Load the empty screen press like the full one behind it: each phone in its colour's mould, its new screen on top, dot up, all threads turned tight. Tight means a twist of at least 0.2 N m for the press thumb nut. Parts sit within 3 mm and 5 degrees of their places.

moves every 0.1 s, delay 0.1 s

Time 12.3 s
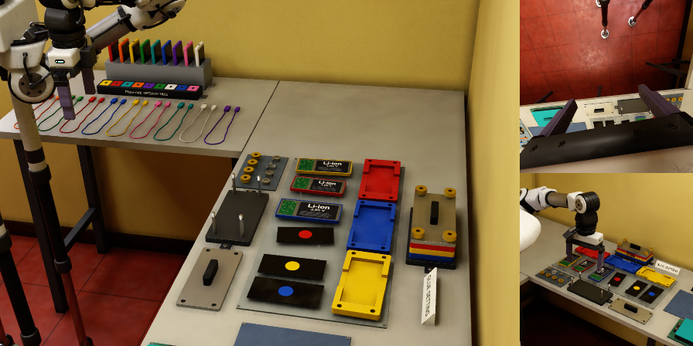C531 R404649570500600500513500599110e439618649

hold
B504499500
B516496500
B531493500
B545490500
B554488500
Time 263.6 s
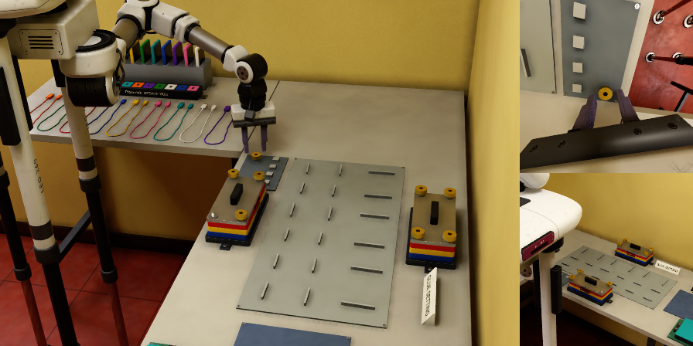C531 R489728660500600500401500484036e415644706

R500500500
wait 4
R501503500
R502506501
R502510501
R501512500
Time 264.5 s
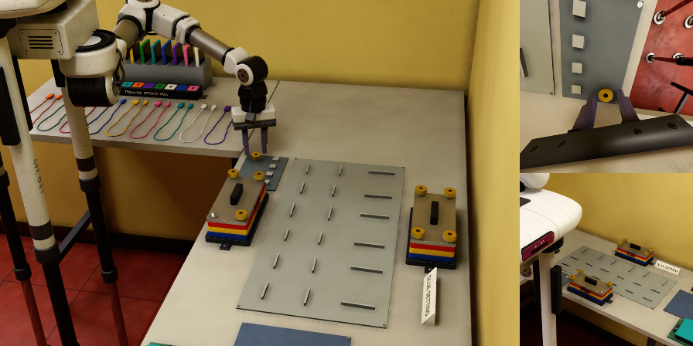C531 R489730660500600500401500484036e416645706

R500510500
R500506500500499500500
hold
hold
R500500500
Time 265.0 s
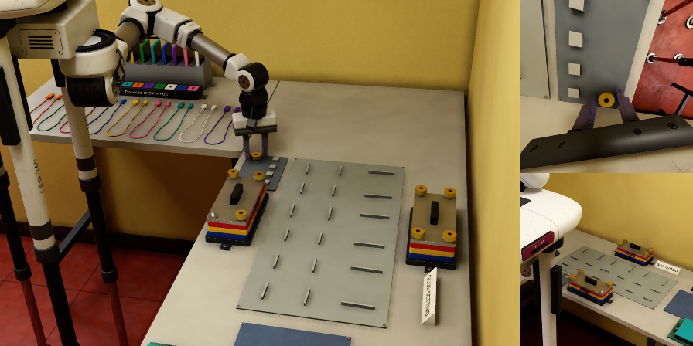C531 R489734660500600500401500484036e417647706

R500500500500500500464
hold
hold
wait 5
R500494500
R500487500500499500500
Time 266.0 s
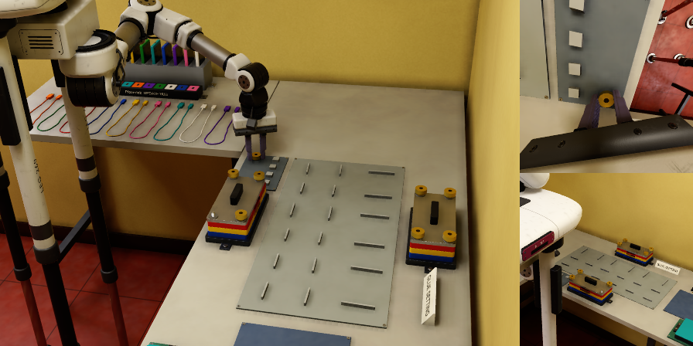C531 R489734660500600500401500484024e417646706

R499475499500490500500
R498466496500480500500
R496462486500469500500
R493466472500462501500
R491477459500462501500
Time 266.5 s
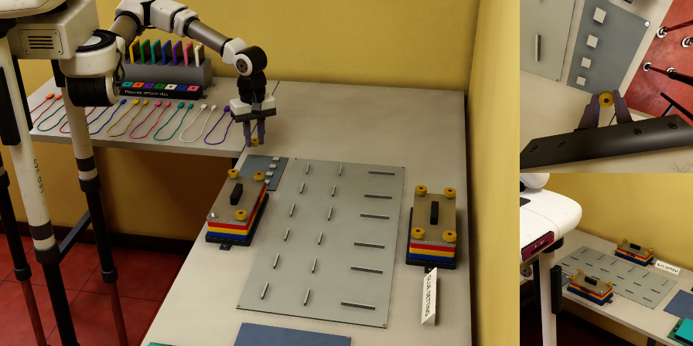C531 R488718656500600500412500452024e416636704

R489489453500465500500
R488496450500466500500
R487497449499467500500
R487497449499467500500e533492485
R487497449500467500500e537507488
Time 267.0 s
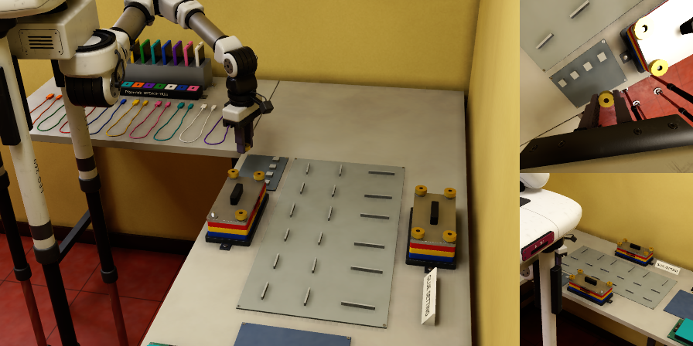C531 R482713631500600500456500410024e429629698

R488497449500467500500e540509486
R489497449499467500500
R488497449499467501500
R488497449500467501500e545500471
R488497450500467500500e546509467
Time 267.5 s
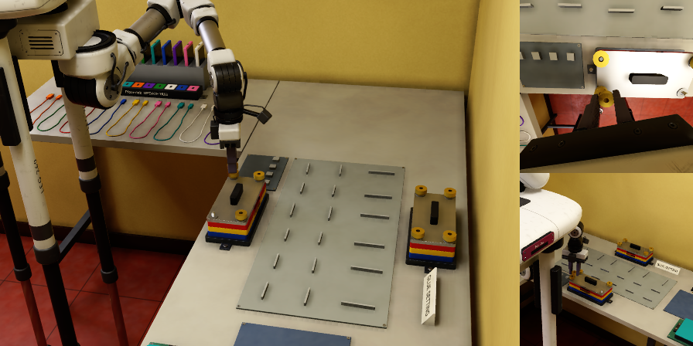C531 R475712604500600500514500401024e452630686

R488497449500467500500e544505463
R488497449500466500500
R488498450500467500500
R490502456499468500500
R492506465499471500500
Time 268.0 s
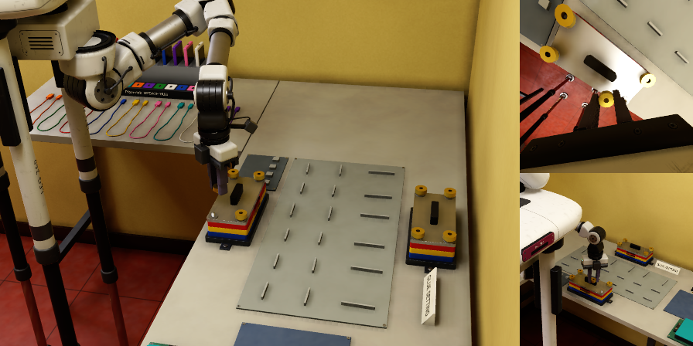C531 R469711578500600500566500425024e471628663

R495510480500480500500
R498512492500489500500
R500508499499495500500
hold
R500500500500500500500
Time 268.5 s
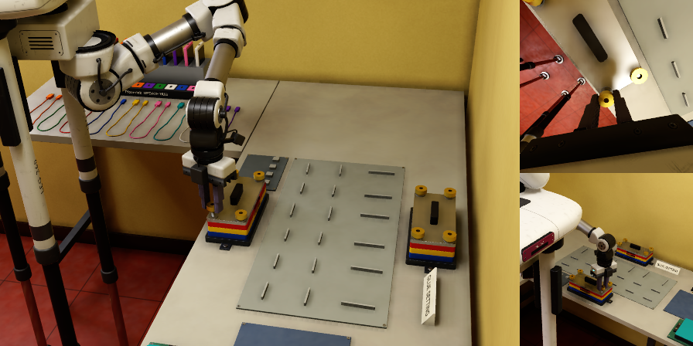C531 R467715571500600499583499445024e475629657

hold
hold
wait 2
R500501500
R500503500
R500503500
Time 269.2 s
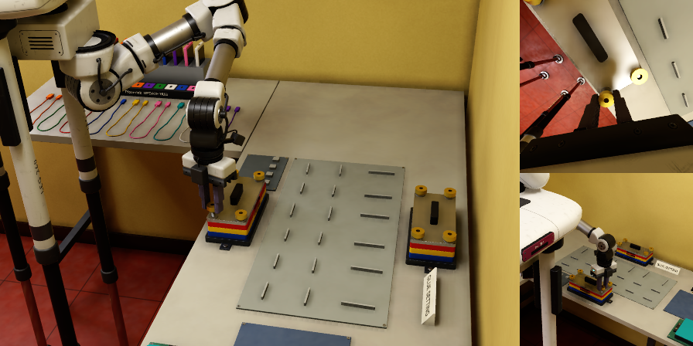C531 R467715570500600500583500445024e475629656

R500503500
R500503500
R500504500
R500503500
R500503500500504500500
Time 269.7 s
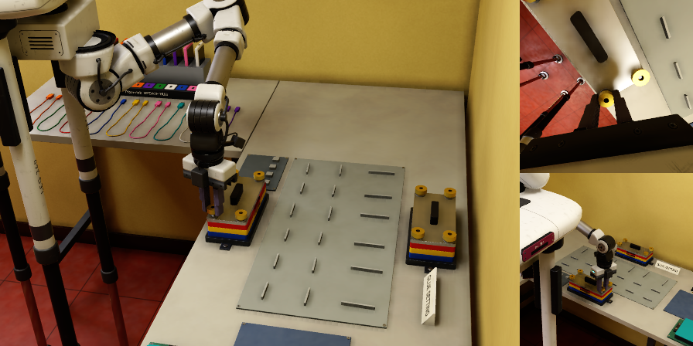C531 R467717570500600500583500445024e476630656

R499502500500524500500
R499502500500546500500
R499502500500559500500
R500502500500562500500
R500502500500562500500
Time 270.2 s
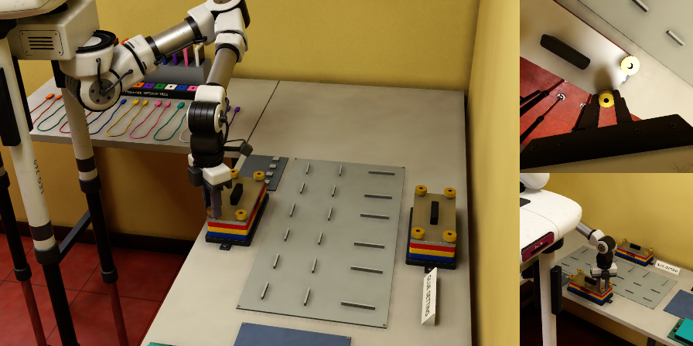C531 R467717570500600500533500405024e477632657

R500502500500562500500
R500502500499562500500e502513503
R500502500499562500500
R500502500500562500500
R500502500500562500500
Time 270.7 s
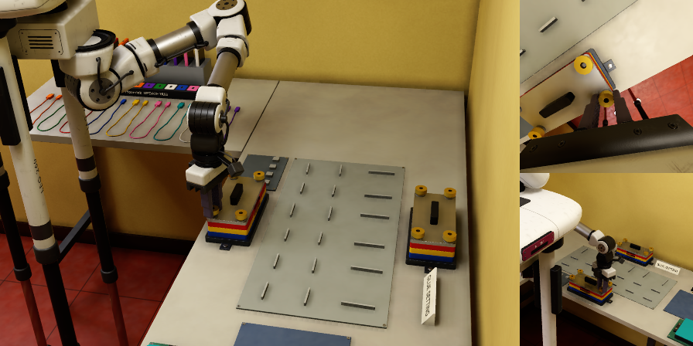C531 R467718571500600500431500428024e478637658

R500502500499562500500
R500501500500562500500
R500501500500562500500
R500501500500561500500
R500501500500561500500
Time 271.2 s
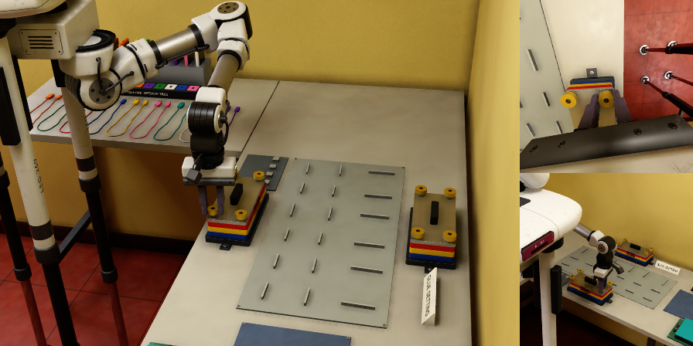C531 R467718571500600500404500529024e478639658

R500501500500562500500
R500501500500562500500
R500501500500561500500
R499501500500561500500
R499501500499562500500
